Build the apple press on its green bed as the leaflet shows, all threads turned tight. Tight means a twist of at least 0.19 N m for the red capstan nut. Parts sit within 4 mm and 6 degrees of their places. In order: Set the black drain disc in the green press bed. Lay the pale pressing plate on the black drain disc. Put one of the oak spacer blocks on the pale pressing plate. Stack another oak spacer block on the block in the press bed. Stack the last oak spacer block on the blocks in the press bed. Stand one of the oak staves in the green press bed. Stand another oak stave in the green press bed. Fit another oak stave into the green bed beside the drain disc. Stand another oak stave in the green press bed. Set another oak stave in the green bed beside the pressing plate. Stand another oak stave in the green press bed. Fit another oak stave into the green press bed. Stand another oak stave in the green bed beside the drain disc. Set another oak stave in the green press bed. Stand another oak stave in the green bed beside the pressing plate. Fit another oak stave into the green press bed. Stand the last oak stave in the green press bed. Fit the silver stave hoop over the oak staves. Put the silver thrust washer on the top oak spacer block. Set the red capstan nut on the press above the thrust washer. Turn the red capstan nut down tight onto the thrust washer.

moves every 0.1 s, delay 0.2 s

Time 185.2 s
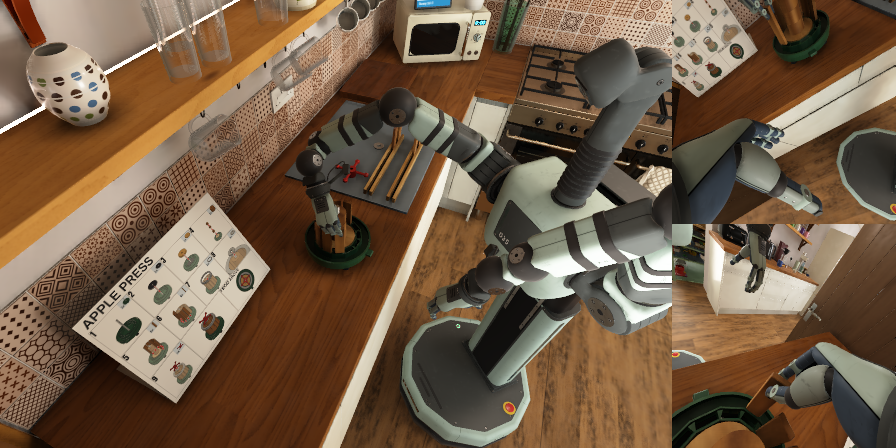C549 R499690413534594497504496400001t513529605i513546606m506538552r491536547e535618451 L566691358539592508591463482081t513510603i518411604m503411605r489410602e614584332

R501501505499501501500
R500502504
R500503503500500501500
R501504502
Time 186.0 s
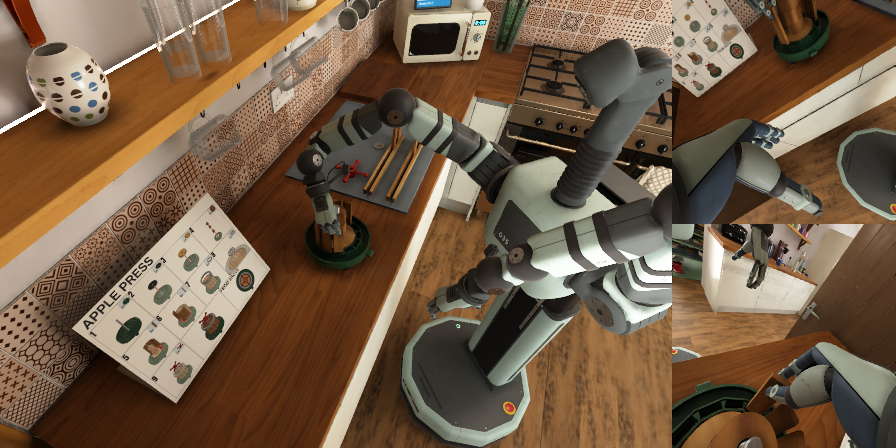C549 R498693416532595496503495400001t513529605i513546606m506538552r491536547e535619452 L566691358539592508591462482081t513510603i518411604m503411605r489410602e614584332

R502505500
R502505500
R502505499
R502505499
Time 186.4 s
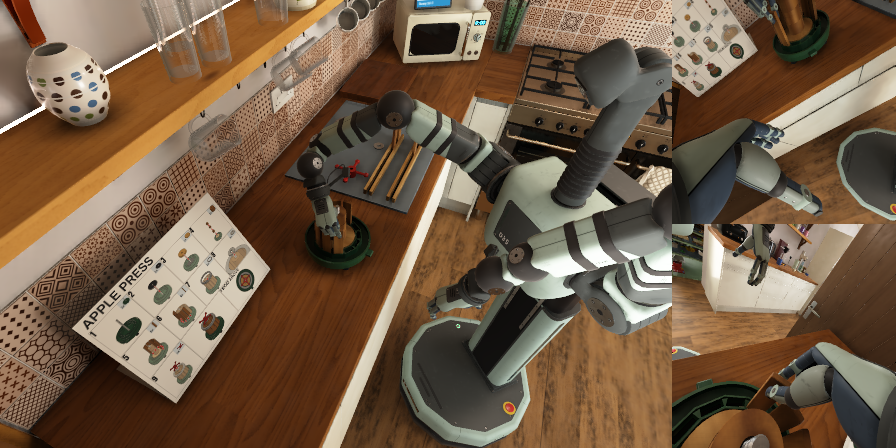C549 R498695416532595496503495400001t513529605i513546606m506538552r491536547e534620451 L566691358539592508591463482081t513510603i518411604m503411605r489410602e614584332

R502505499
R501504499
hold
hold
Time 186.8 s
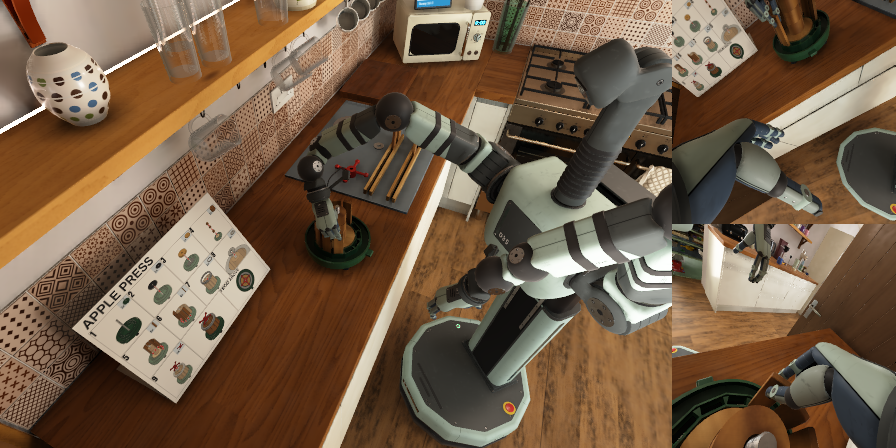C549 R498698416532595496503495400001t513529605i513546606m506538552r491536547e533621450 L566691358539592508591463482081t513510603i518411604m503411605r489410602e614584332

R502499500
hold
Rt501506498i501494498
R502500499t501500500i500499500
Rt500499500i500501500
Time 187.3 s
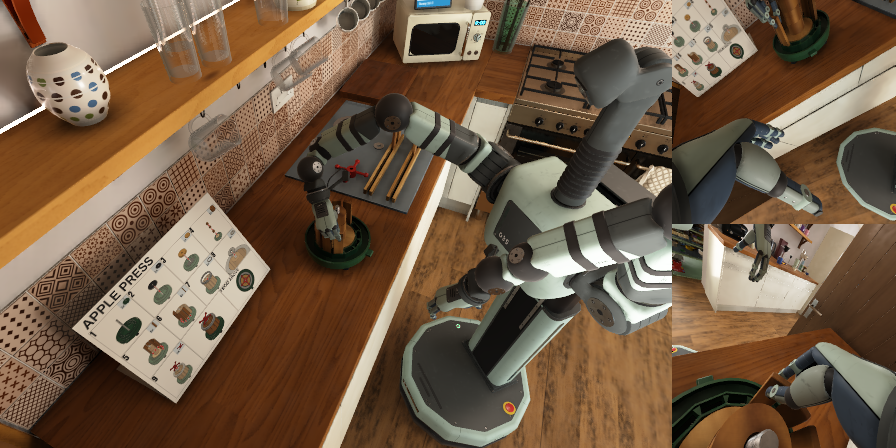C549 R498698416532595496503495400001t513529605i513547606m506538552r491536547e533622451 L566691358539592508591463482081t513510603i518411604m503411605r489410602e614584332

R502499499
R502497499t500499500i500501500
hold
R502497500t500496499i499508499
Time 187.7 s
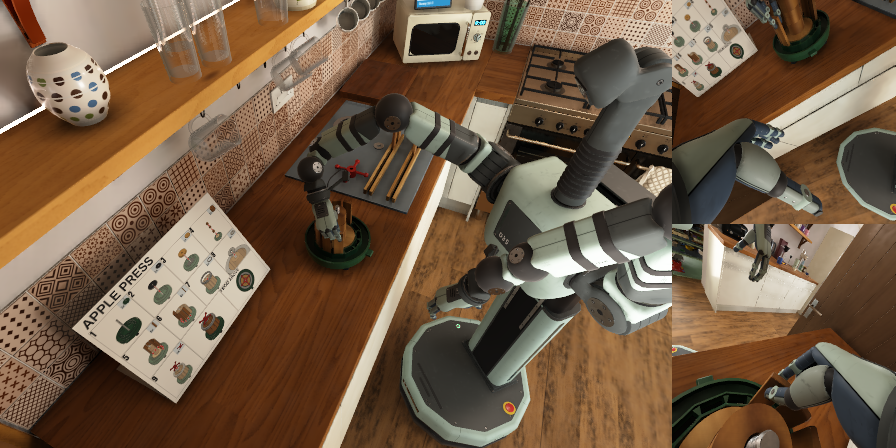C549 R498698416532595496503495400003t513526606i514546606m506538552r491536547e533621450 L566691358539592508591463482081t513510603i518411604m503411605r489410602e614584332

R502497500t500494499i499513498m500499504r500499504
R504490500t500492499i499515498m500498506r500498505
R507478501i499509499m500499504r500498506e509486507
R517474503t500498500m500500505r500499505e516476507
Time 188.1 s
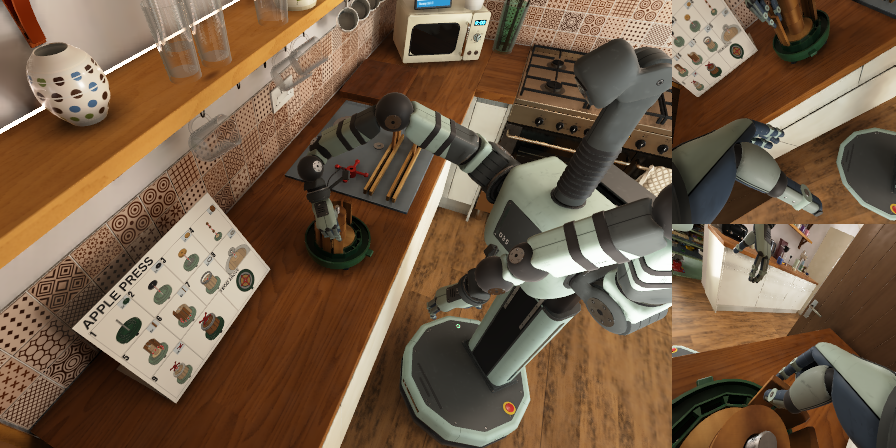C549 R498697416532595496503495400011t513522605i513554605m506537554r491535548e534620451 L566691358539592508591462482081t513510603i518411604m503411605r489410602e614584332

R530480506i500499501m500500505r500500504
R535489508t500501500
R530495506
R519499503499500500500
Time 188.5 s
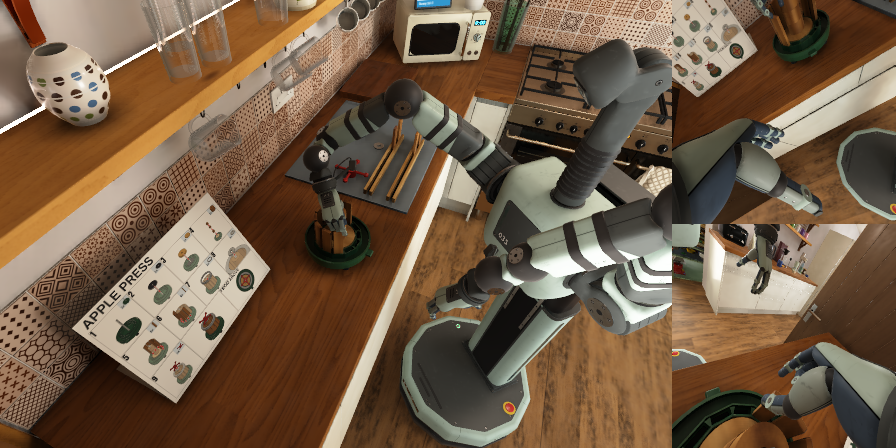C549 R506689418532595496503495400017t513518605i512560605m506536561r491534555e542609451 L566691358539592508591462482081t513510603i518411604m503411605r489410602e614584332

R508500501
hold
hold
R502499500
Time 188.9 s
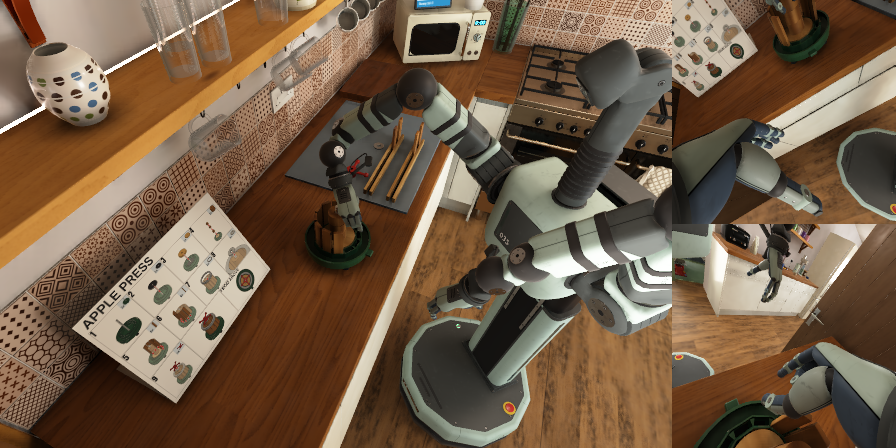C549 R513688419532595496503494400016t513519605i512560606m506536562r491534555e544606449 L566691358539592508591463482081t513510603i518411604m503411605r489410602e614584332

hold
hold
R502499500
R502500500
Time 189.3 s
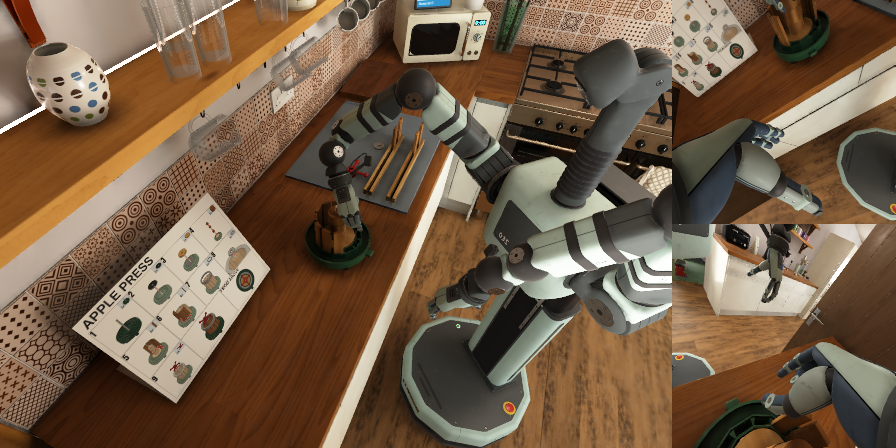C549 R513688420532595496503494400016t513519605i512560606m506536562r491534555e544606449 L566691358539592508591463482081t513510603i518411604m503411605r489410602e614584332

hold
hold
R502499499
B500501499
B500504491
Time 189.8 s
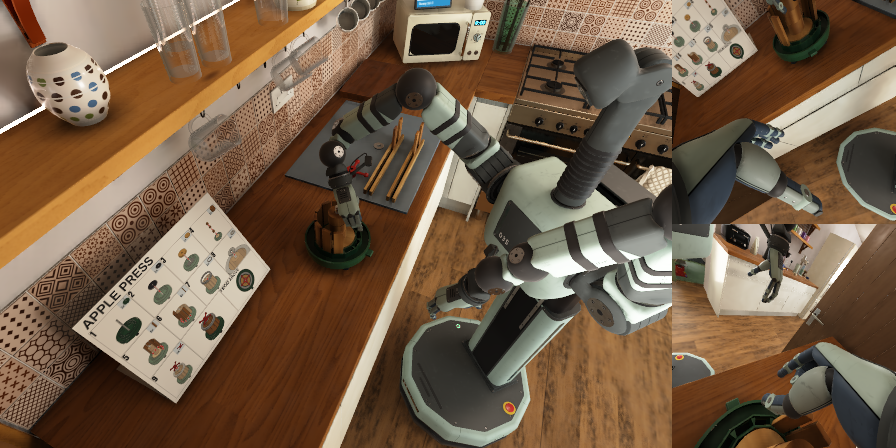C549 R513688420532595496503494400016t513519605i512560606m506536562r491534555e544606449 L566691358539592508591463482081t513510603i518411604m503411605r489410602e614584332

B500511476
B499519459
B499526445
B500531435
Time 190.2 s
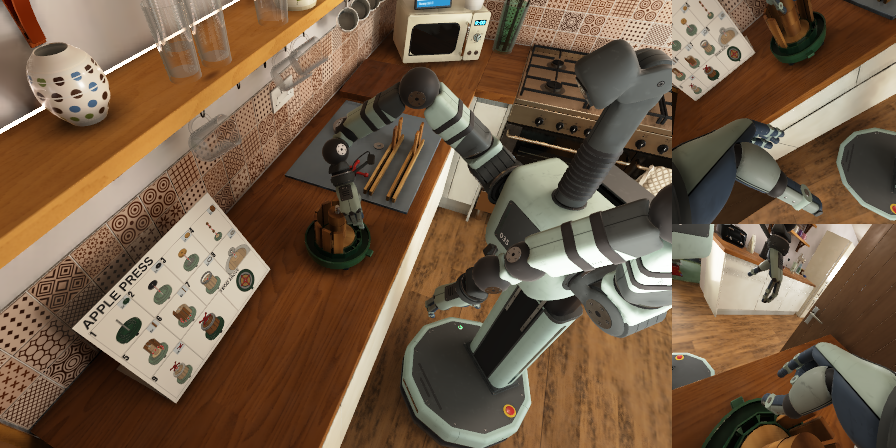C549 R516689424532595493497494400016t513519605i512560606m506536562r491534555e549606451 L565691359540592505590462476081t513510603i518411604m503411605r489410602e612584329

B500534429
B500533429
B500531434
B500526444
